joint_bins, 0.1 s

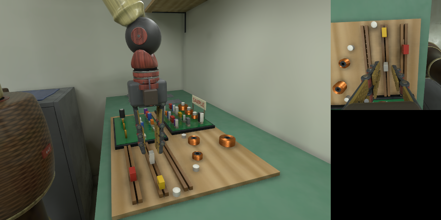R joints 18 22 32 95 0 30 66, 544 -161 81, 0 0 -100, -99 -10 0, 30. Torso joints 263. Camera 511 -603 325, 16 94 -31, 98 -18 -4

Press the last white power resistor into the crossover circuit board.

128 131 129 127 128 126 128 58 128
